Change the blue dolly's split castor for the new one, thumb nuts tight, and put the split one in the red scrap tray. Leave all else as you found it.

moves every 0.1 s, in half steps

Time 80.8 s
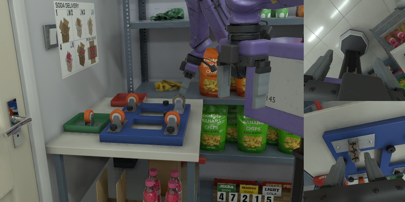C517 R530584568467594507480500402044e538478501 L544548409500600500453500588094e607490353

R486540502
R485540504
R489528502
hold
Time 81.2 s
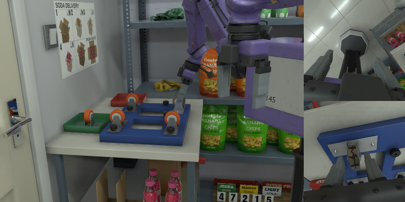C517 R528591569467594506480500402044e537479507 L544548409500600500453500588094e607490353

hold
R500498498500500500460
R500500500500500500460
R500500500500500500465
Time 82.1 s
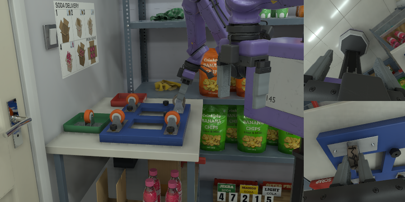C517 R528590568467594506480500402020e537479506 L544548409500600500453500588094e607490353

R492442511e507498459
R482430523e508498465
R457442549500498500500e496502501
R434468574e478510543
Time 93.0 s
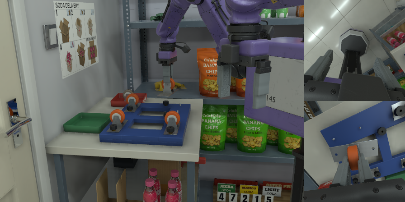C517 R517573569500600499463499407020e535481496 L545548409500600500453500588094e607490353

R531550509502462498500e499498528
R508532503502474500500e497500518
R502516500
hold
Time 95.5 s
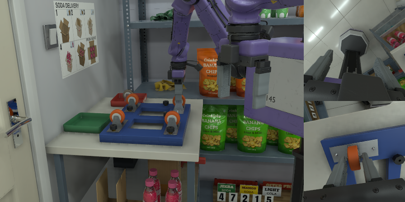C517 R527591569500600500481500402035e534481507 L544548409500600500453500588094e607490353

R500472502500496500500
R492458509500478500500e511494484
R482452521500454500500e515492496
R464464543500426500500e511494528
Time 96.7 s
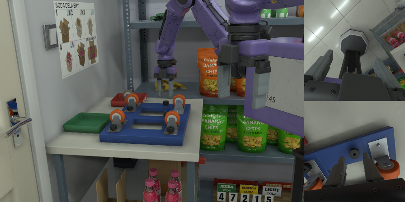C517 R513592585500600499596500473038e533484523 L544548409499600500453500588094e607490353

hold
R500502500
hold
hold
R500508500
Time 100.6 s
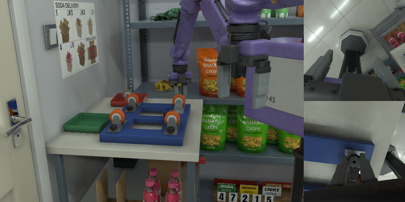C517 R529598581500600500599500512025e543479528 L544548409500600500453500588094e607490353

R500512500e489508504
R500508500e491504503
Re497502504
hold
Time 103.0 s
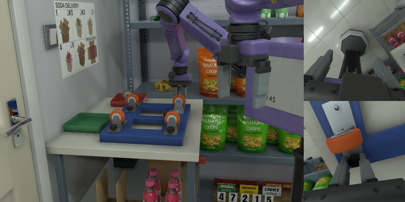C517 R530599582500600500409500541025e517496514 L545548409499600500453500588094e607490353

R500502498500636502500e487518494
R500502498500636502500
R498502498500638500500
R498502498500638500500e490512496
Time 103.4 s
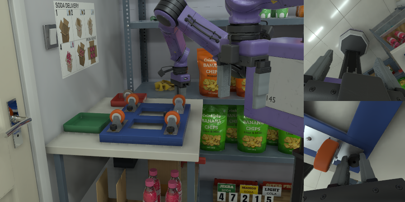C517 R530599582500600500469500595025e515498512 L545548409500600500453500588094e607490353

R498502498500638502500
R498502498500636500500e491514494
R498502498500636500500
R498502498500636500500e493512495
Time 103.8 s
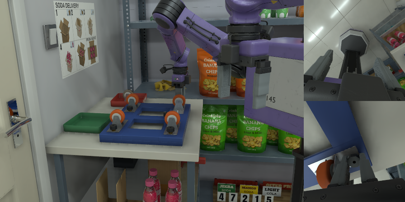C517 R530599581500600500550500587025e514500511 L545548409500600500453500588094e607490353

R498502500500630500500
R498502500500592500500
hold
hold
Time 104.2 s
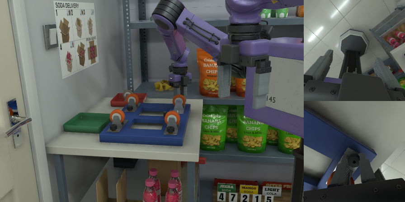C517 R530599581500600500586500551025e513501511 L545548409499600500453500588094e607490353

hold
hold
R500502500500500500510
R500502500500500500509
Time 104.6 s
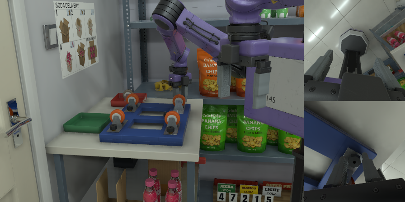C517 R529599581500600500586500551034e513501511 L545548409500600500453500588094e607490353

R500502500
hold
R500500500500476500500e498502498
R500500500500434500500
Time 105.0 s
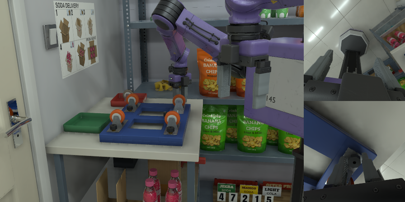C517 R529600581500600500582500557034e513501511 L545548409500600500453500588094e607490353

R500500500500398500500e502498500
R500498500500378502500
R500498500500374500500e504494503
R500500500500372500500
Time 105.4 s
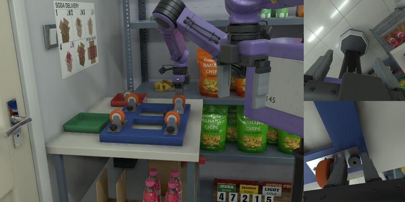C517 R529600581500600500523500597034e514500512 L545548409500600500453500588094e607490353

R500500500500372500500e504494503
R500500500500372500500
R500500498500372500500e506492503
R500500498500374500500
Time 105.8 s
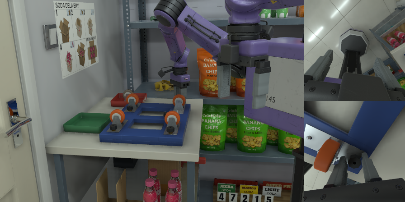C517 R529600581500600500447500585034e515499512 L544548409500600500453500588094e607490353

R500500500500374500500e507490505
R502500500500374500500
R502500500500372500500e511490508
R500500500500372500500
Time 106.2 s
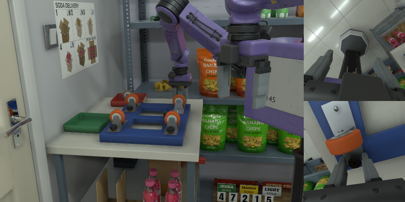C517 R529600581500600500403500523034e517496514 L544548409500600500453500588094e607490353

R500500500500372500500e511488508
R500500500500372500500
R500500500500372500500
R500500500500372500500e516484511
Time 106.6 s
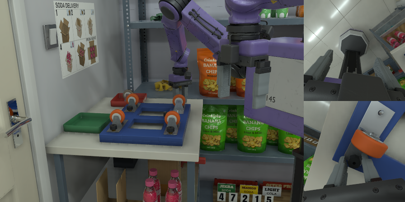C517 R529600581500600500415500447034e520493516 L544548409500600500453500588094e607490353

R500498500500374500500
R502498500500374498500
R500498500500374500500e522480512
R500500500500372500500
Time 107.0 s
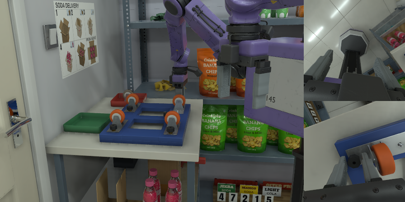C517 R529600581500600500477500403034e523490518 L544548409500600500453500588094e607490353

R500500500500372500500
R500500500500372500500e528478517
R500500500502374500500
R500500500502374500500
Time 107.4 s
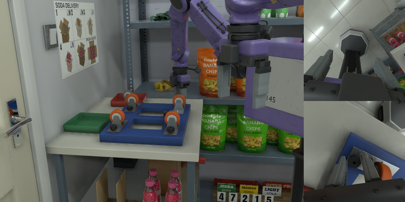C517 R529600581500600500553500415034e528486521 L544548409500600500453500588094e607490353

R500500498500372500500e537478521
R500500498500372500500
R500500500500396500500
R500500500500438500500
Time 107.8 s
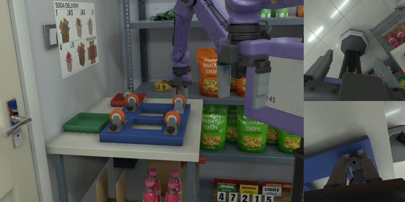C517 R529600581500600500596500471034e535482525 L545548409500600500453500588094e607490353

hold
hold
R500500500500500500466
hold
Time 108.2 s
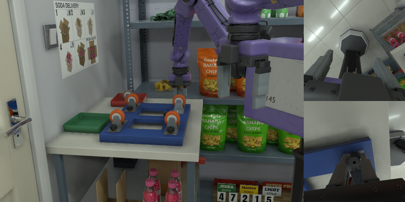C517 R529600581500600500597500476025e537482526 L544548409500600500453500588094e607490353

hold
hold
R500500500500526500500
R500500500500570500500e471514481
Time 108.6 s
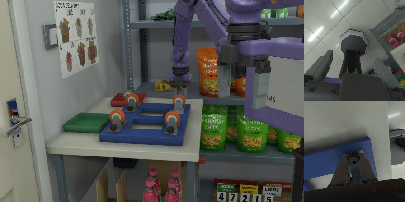C517 R529600581500600500595500468025e536482526 L545548409500600500453500588094e607490353

R500500500500610500500
R500500500500630500500
R502500500500636500500e456526472
R502500500500636498500
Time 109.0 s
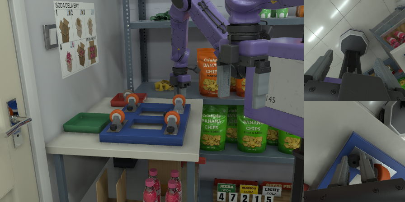C517 R529600581500600500545500411025e529486522 L544548409500600500453500588094e607490353

R502500500500636498500
R502500498500636500500
R502500498500636500500e469524480
R502500498500636500500
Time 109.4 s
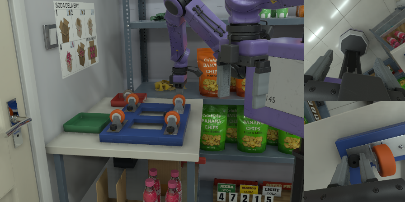C517 R529600582500600500463500407025e524490518 L544548409499600500453500588094e607490353

R502500498500636498500
R502500498498636500500e476522486
R502500498498636500500
R501500496498636500500
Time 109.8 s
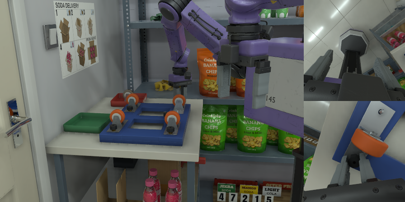C517 R529600582500600500406500465025e519494515 L544548409500600500453500588094e607490353

R501500496498636500500e484518489
R501500496498636500500
R501500496498636500500
R501500496500636500500e487514494
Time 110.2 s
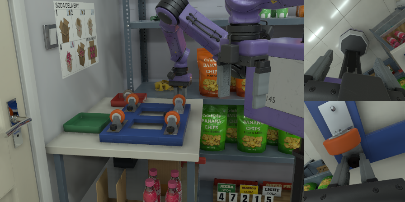C517 R530600582500600500411500546025e517497513 L545548409500600500453500588094e607490353

R500500498500636500500
R498500498498636500500e487514494
R498500498500636500500
R498500498500636500500e491512494
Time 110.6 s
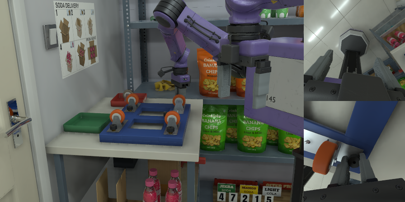C517 R530600581500600500475500597025e515499512 L545548409499600500453500588094e607490353

R498500498500634500500
R498500498500634502500e493510495
R498500500500636500500
R498500500500636500500e495510495
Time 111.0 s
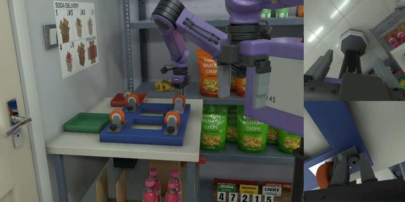C517 R530600581500600500555500584025e513501511 L545548409500600500453500588094e607490353

R498500500500612500500
R498500500500566500500
hold
R498500500500506500500
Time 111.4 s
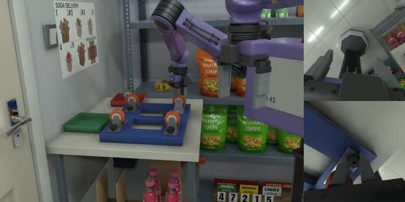C517 R530600581500600500583500556025e513502511 L545548409499600500453500588094e607490353

hold
hold
hold
R498500500500500500510
R498500500500500500509
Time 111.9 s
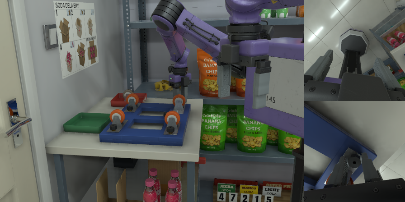C517 R529600581500600500583500555035e513502511 L545548409500600500453500588094e607490353

hold
hold
R502498500500476502500
R502498500500434502500e500498502
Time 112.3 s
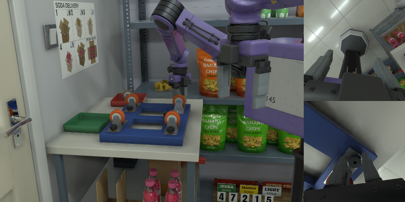C517 R529600581500600500579500561034e513501511 L544548409500600500453500588094e607490353

R502500500500396500500
R500500500500378500500
R500500500500374500500e506494503
R500500500500372500500
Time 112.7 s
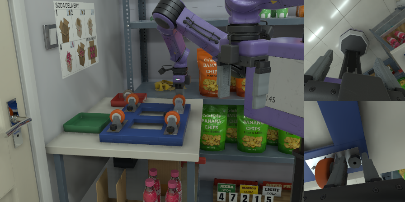C517 R529600581500600500518500598034e514500512 L544548409500600500453500588094e607490353

R502500500500372500500e502496500
R500500500500372500500
R500500500500374500500
R500500500500374500500e509488506
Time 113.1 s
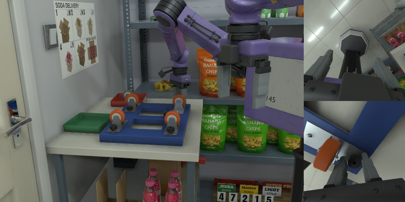C517 R529600581500600500443500582034e515499513 L544548409500600500453500588094e607490353

R500500498500372500500
R500500498500372500500e507492505
R500500498500372500500
R500498500500374500500e509490508
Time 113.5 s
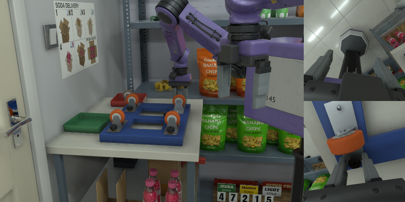C517 R529600581500600500402500517034e517497513 L544548409500600500453500588094e607490353

R500500500500372500500
R500500500500372500500e513488508
R500500500500372500500
R502498500500374500500
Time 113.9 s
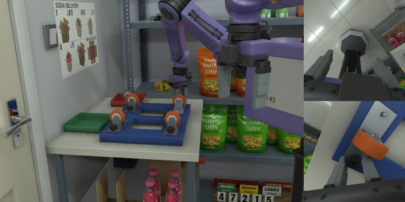C517 R529600581500600500418500443034e519494515 L544548409500600500453500588094e607490353

R500498500500374500500e516484511
R500500500500372500500
R500500500500372500500
R500500500500372500500e522480514
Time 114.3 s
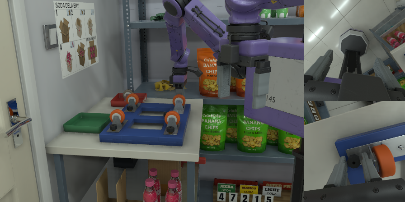C517 R529600581500600499483499402034e523491518 L544548409500600500453500588094e607490353

R500500500500374500500
R500500500502374500500
R500500500502372500500e529478517
R502498500500372500500
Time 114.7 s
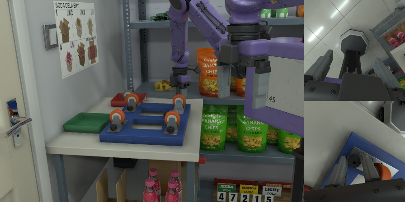C517 R529600581500600500557500418034e528487521 L545548409500600500453500588094e607490353

R502498500500372500500
R500500500500374500500e539480521
R500500500502396500500
R500500500500438500500
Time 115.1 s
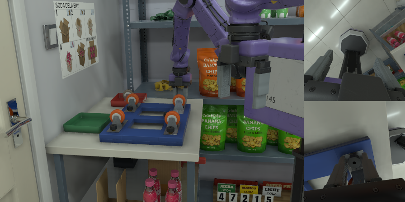C517 R529600581500600500597500476034e534483525 L545548409500600500453500588094e607490353

hold
R500500500500496500500
R500500500500500500466
hold
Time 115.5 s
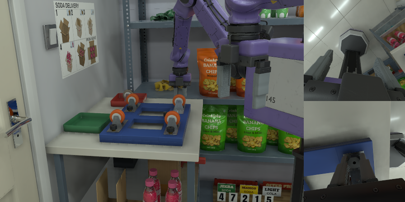C517 R529600581500600500598500481025e535483525 L544548409500600500453500588094e607490353

hold
hold
R500500498500526500500
R500500498500568500500
R500500498500608500500e460520475
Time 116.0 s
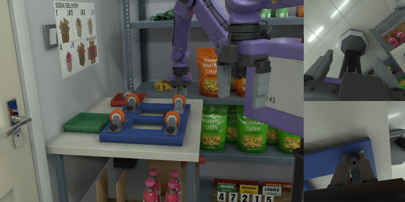C517 R529600581500600500594500466025e534483524 L545548409500600500453500588094e607490353

R500500498500628500500
R500500498500634500500
R500500498500634500500e461526477
R500500498500634500500
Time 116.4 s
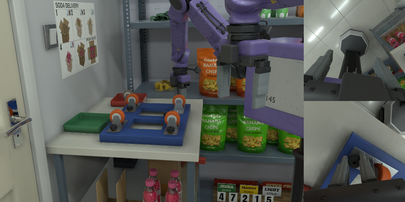C517 R529600581500600500541500409025e527487520 L544548409500600500453500588094e607490353

R500500498500634498500
R500500498500634500500e472524483
R500500498500634500500
R500500498498634500500
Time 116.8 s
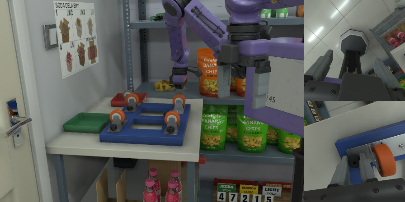C517 R529600581500600500461500408025e522492517 L545548409499600500453500588094e607490353

R500500498498634500500e478522488
R500500498500634500500
R500500498500632500500
R500500498500632500500e485516491
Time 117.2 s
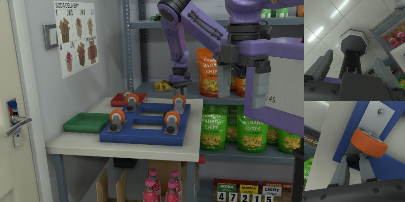C517 R529600581500600500406500466025e518495514 L544548409500600500453500588094e607490353

R500500498498634500500
R500500498500634500500e485518493
R500500498500634500500
R500500498500634500500e489516494
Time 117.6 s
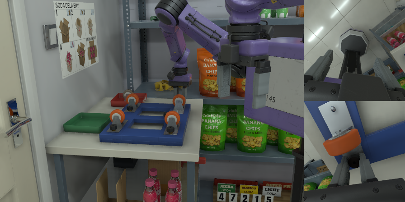C517 R529600581500600500411500546025e516498513 L545548409499600500453500588094e607490353

R500500498500634500500
R500500498500634500500e491514494
R500500498500634500500
R500500498500634500500e490512496
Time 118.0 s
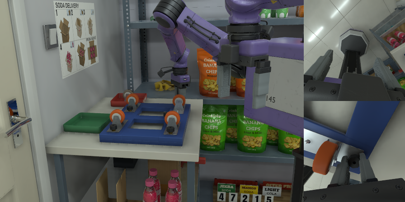C517 R529600581500600500474500596025e514500512 L545548409500600500453500588094e607490353

R500500498500634500500
R500500498500634500500e492510497
R500500498500634500500
R500500498500634500500e495510495
